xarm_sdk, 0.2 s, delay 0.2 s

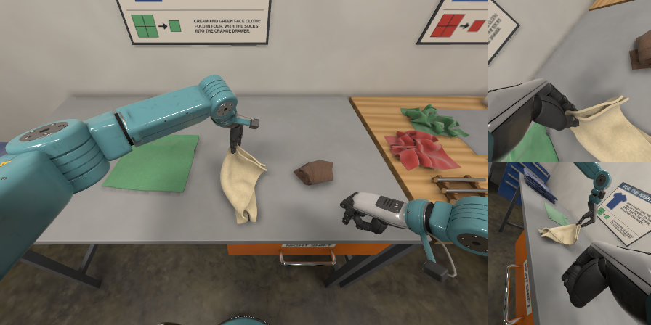R 363 -251 922, 14 15 -98, 69 70 21, 0, tips 21 44 80, 17 47 124, 6 44 74. L 593 28 947, -17 3 -98, -96 21 17, 0, tips 12 -36 126, 21 -49 125, 4 -52 126. Base. Head 0 49. Camera 134 0 1398, 66 0 -75, 0 -100 0
right.set_servo_cartesian([362.8, -251.4, 922.4, 168.1, -0.2, 135.5])
right.set_gripper_position(0)
right.move_thumb(21.2, 43.7, 80.4)
right.move_index(17.2, 47.5, 124.4)
right.move_middle(6.1, 43.9, 74.5)
left.set_servo_cartesian([593.2, 27.7, 947.5, 170.1, -0.2, -102.0])
left.set_gripper_position(0)
left.move_thumb(11.7, -35.8, 125.5)
left.move_index(21.4, -48.9, 125.2)
left.move_middle(4.3, -51.5, 126.3)
base.move(0.0, 0.0, 0.0)
head.move(0.1, 48.7)

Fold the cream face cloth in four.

right.move_thumb(21.4, 44.4, 80.4)
right.move_index(17.6, 48.0, 124.3)
right.move_middle(5.9, 43.9, 74.9)
left.set_servo_cartesian([593.1, 27.4, 947.7, 170.0, -0.2, -102.0])
left.move_thumb(20.7, -80.7, 101.7)
left.move_index(17.6, -22.6, 110.1)
left.move_middle(5.0, -35.5, 117.7)
base.move(0.1, 0.0, 0.0)
